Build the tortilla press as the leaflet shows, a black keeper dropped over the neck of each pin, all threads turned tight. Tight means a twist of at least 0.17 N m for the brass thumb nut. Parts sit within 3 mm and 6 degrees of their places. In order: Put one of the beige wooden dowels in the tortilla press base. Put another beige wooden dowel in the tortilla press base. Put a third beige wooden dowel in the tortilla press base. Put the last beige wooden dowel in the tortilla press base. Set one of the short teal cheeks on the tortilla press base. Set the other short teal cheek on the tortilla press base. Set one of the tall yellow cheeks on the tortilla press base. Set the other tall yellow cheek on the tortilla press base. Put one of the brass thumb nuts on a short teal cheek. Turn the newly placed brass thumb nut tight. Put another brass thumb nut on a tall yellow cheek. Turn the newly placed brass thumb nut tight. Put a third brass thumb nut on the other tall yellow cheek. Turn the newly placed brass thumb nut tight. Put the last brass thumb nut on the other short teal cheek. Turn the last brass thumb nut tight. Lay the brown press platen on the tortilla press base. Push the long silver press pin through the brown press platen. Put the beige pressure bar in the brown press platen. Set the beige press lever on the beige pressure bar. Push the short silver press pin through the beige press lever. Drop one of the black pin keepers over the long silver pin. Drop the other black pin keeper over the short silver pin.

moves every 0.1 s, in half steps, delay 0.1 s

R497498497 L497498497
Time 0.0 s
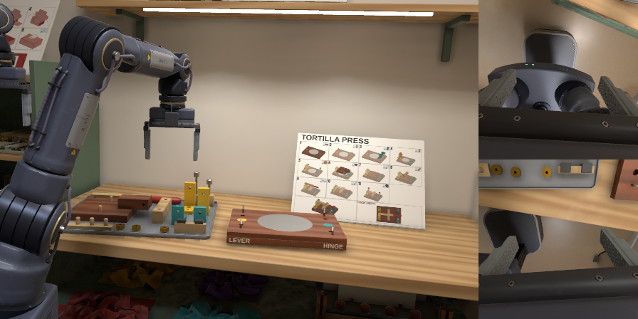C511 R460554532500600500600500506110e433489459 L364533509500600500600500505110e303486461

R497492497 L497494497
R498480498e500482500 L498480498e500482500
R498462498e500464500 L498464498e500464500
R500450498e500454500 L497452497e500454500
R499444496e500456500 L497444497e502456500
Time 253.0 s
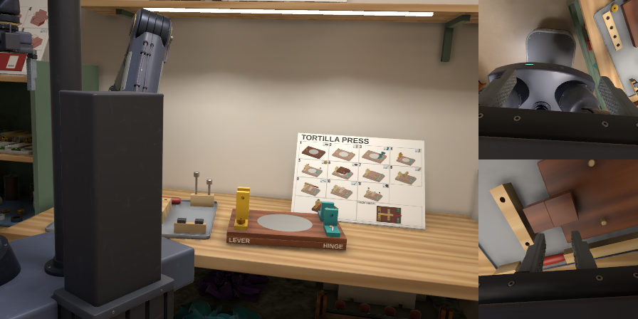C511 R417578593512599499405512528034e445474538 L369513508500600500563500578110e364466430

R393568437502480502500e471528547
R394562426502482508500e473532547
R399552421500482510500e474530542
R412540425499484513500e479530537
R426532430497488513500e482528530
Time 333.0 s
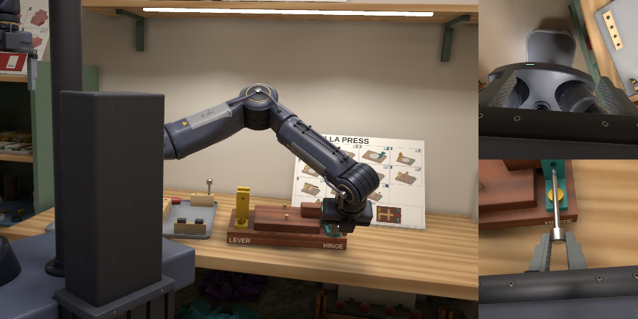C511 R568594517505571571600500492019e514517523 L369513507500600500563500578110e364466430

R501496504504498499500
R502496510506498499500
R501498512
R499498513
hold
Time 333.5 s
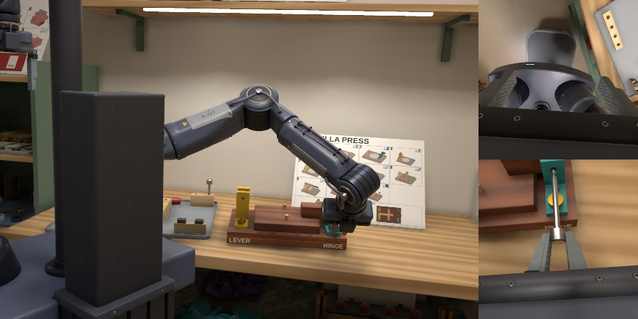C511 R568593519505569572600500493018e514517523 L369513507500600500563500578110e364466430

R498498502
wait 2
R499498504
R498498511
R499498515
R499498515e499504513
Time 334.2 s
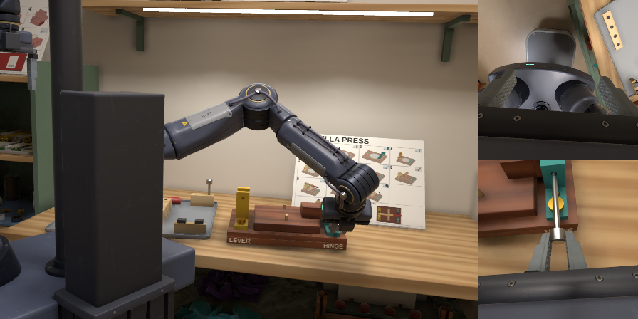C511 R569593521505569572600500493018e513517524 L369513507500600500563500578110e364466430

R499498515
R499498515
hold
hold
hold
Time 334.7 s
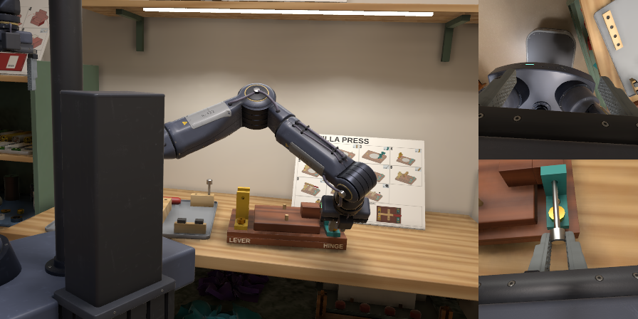C511 R569593525505569572600500493019e513517527 L369513508500600500563500578110e364465430

hold
R499498516
R501498535
R501498543
R501498541
R501496541
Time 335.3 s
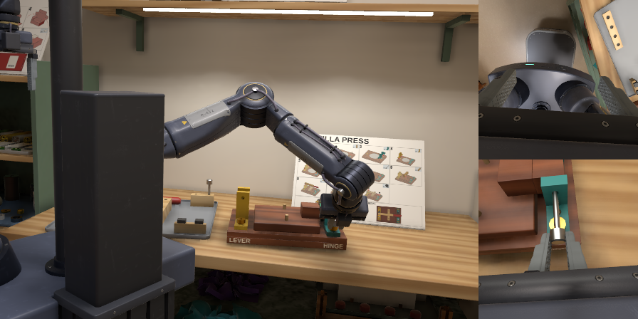C511 R569594531505569572600500493018e511516530 L369513508500600500563500578110e364465430

R502496540
R502498538
R501498535
R500498527
R500496518
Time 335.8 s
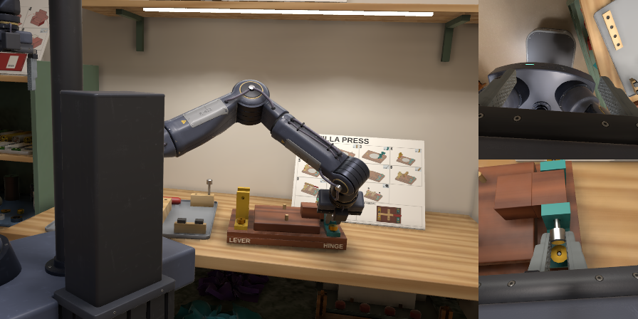C511 R570594541505569572600500493018e508515534 L369513508500600500563500578110e364465430

R500496510
hold
hold
R498498498
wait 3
R499498496500500500511
hold
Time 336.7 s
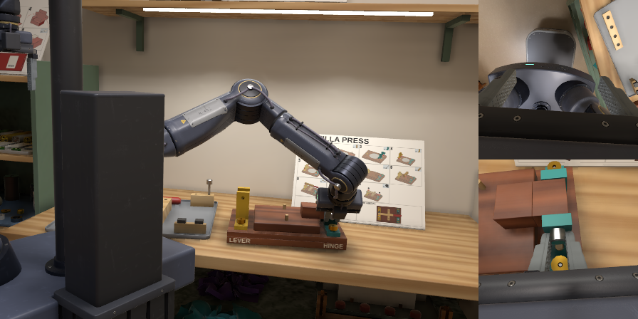C511 R570593544505569572600500493018e508514535 L369513508500600500563500578110e364465430

hold
hold
hold
hold
R497496497
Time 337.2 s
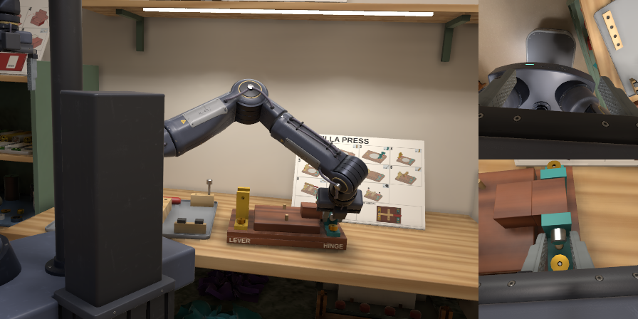C511 R570593544505569572600500493029e508515535 L369513507500600500563500578110e364465430

R496476482
R490456471500500500522
R462448494494500499500
R434450526486500501500
R417456550484498501500e414428547
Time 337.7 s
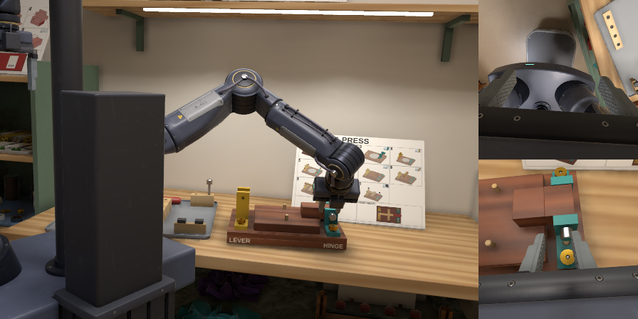C511 R565585542505571570600500493041e504508535 L369513507500600500563500578110e364465430

R412458556482498502500
R412464556482498502500
R410466558482498502500
R410474558482498502500
R412480556482498502500
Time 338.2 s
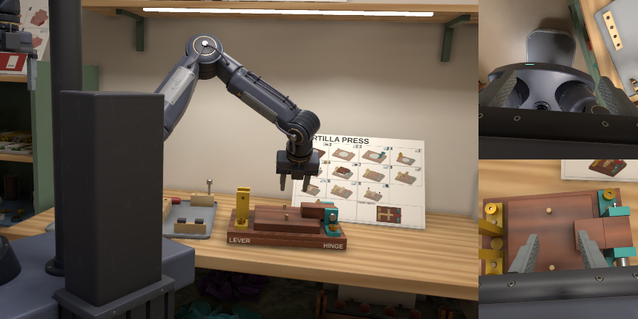C511 R542575557504582558600500494051e478488542 L369513508500600500563500578110e364466430

R408488558480500502500
R407494561480500502500
R407496561482498502500
R408498558482498502500
R410500558482498502500
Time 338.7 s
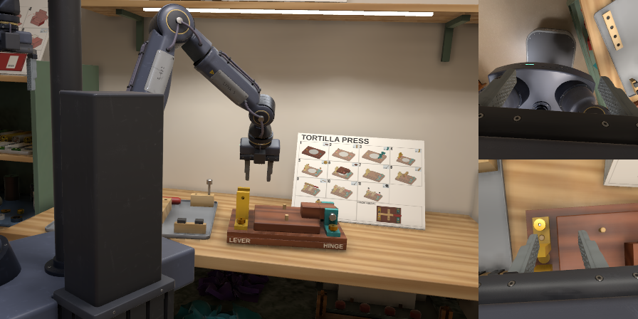C511 R517573574502590543600500495051e459472528 L369513508500600500563500578110e364466430

R408502558482500502500
R406500559482500500500
R407500554482500500500
R400506540482500502500
R395514518482500502500
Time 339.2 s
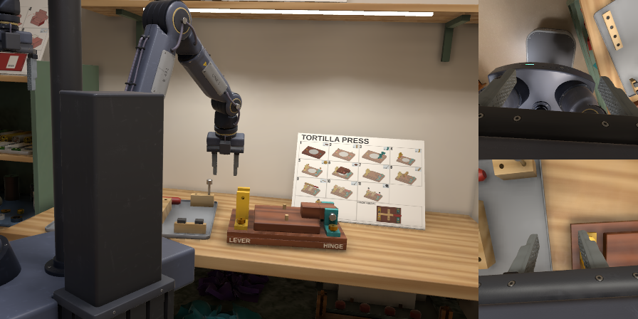C511 R492574589502596527600499496051e458469521 L369513508500600500563500578110e364466430

R395524504482500502500
R393534498482500502500
R393540496482500502500
R395540496482498502500
R399536495484498501500
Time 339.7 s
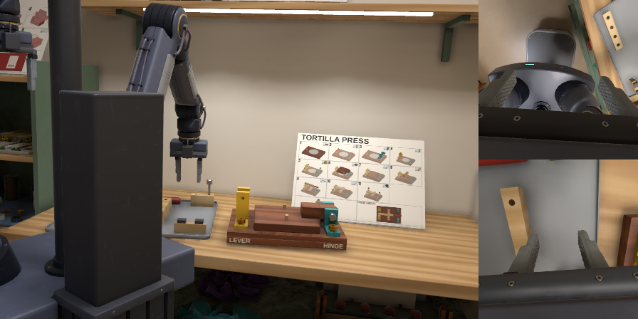C511 R464583591501599510600500497051e456471527 L369513508500600500563500578110e364466430

R405536496484500501500
R432540496488500501500
R467542497
R489526496
hold
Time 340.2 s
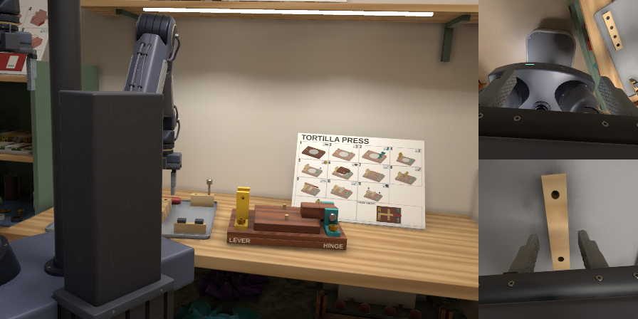C511 R446593591501600500600499497051e449475539 L369513508500600500563500578110e364466430

R501498496
hold
R500502498
R501516496
R503532493500502500500
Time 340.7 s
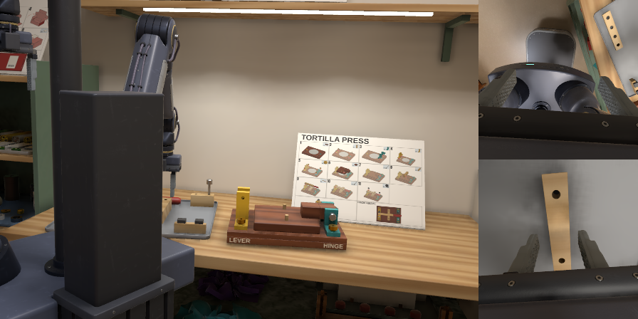C511 R446594590500600500600500497051e448475540 L369513508500600500563500578110e364466430

R503538493
R501538496500500502500
R499536496
R499532496
R500516498
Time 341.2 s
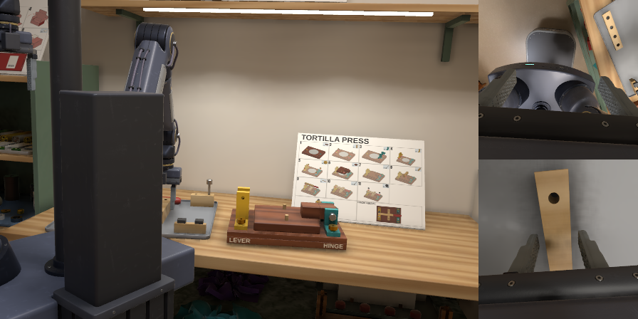C511 R446605590499600500600500497051e446480547 L369513508500600500563500578110e364466430

hold
R502498498
R501498496500500500460
R500498498500500500460
R500498498500500500460
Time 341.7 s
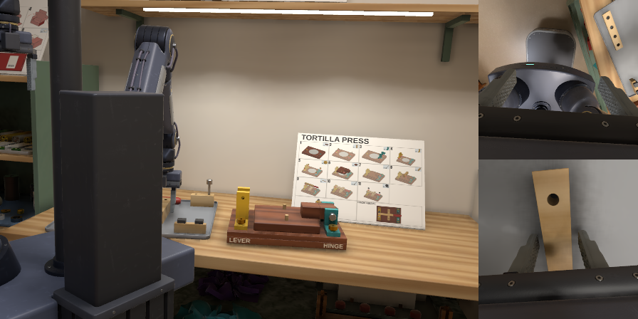C511 R447606590499600500600501497051e446481549 L369513508500600500563500578110e364466430

R502498498500500500460
R501498496500500500468
hold
R502494498
R503474497
R509452496
